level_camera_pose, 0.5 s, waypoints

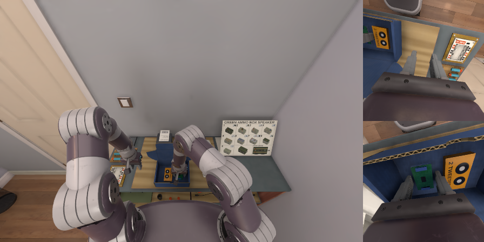R -13 831 335, 1 100 8, -100 1 1, 57. L -265 691 321, 0 100 -2, -100 0 1, 36. Base. Camera 862, 0 70 72, 100 0 0
R497708334501600508400501501057 L434673330500600498400500501036 B500500500

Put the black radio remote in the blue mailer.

R500685330501600500400501497066
